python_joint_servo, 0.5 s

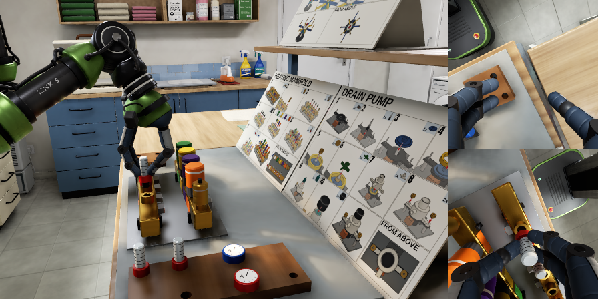R joints -30 -4 122 -25 -94 -138, 413 -70 136, -11 3 -99, -94 33 11, 6, tips 0 -10 144, 12 14 147, -12 13 147. L joints 27 -3 125 -20 -86 -152, 410 431 163, 0 0 -100, 51 86 0, 60, tips 0 39 145, 12 -38 147, -12 -38 147. Torso joints 736. Base. Camera 404 -755 377, 23 93 -30, 97 -25 -2
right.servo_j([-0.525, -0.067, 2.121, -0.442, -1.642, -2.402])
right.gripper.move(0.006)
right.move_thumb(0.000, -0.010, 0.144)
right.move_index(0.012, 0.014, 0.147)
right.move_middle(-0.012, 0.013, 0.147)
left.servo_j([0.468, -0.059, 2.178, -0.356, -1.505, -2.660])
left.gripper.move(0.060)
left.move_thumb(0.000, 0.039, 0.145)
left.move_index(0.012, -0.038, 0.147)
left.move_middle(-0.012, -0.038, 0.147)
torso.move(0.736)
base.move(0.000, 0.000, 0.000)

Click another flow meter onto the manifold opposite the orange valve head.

right.servo_j([-0.515, -0.089, 2.104, -0.424, -1.591, -2.383])
right.gripper.move(0.000)
right.move_thumb(0.000, 0.005, 0.137)
right.move_index(0.012, -0.001, 0.140)
right.move_middle(-0.012, -0.002, 0.141)
